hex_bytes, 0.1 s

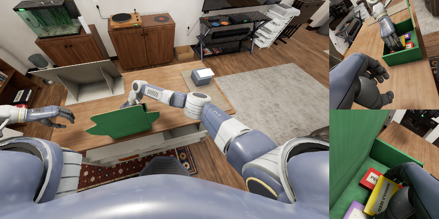R -214 624 298, 6 97 -22, -95 -1 -30, 85, tips 15 -2 124, 20 97 125, 4 97 125, -12 97 121, -28 95 107. L -485 509 222, 21 98 -5, -78 13 -61, 26, tips 15 -26 124, 21 -67 125, 4 -67 125, -12 -67 122, -28 -70 109. Base. Head 0 60. Camera 1484, 0 86 51, 100 0 0

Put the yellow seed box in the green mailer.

8008008008008008004608087AF7FF8008307FF7FF80F7F4800800800800800800800800800800800800BA9800800800800800800800800800800800800800800800800800800800800
